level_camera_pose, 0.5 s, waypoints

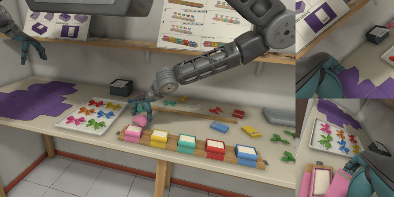R -5 400 676, 1 100 0, -70 0 71, 65, tips 15 7 125, 24 87 126, 7 87 125, -11 43 55. L -545 227 900, 1 100 1, -39 1 -92, 96, tips 15 12 123, 21 -106 124, 4 -106 125, -13 -107 122. Base. Camera 476, 2 41 91, 100 -5 0
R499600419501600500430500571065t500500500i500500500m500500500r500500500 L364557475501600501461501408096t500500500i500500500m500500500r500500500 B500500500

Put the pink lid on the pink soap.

R495601416501600500415501553051t501516499i499491500m500490499 L364557475501600500461501408096 B499500500
